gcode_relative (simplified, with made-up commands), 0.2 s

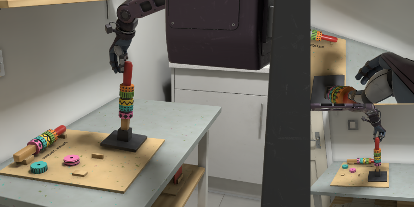R 575 -422 278, -19 9 -98, 89 -41 -21, 22, tips 16 19 106, 20 54 105, 5 54 105, -8 34 55, -18 33 50. Base. Camera -188 607 541, 50 -82 -29, -86 -51 -2

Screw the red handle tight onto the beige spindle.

G91 G1 X-0.5 Y-0.2 Z-0.4 A0.1 B-0.3 C-11.1 S27.6
M100 (thumb) -1.4 0.5 -0.2
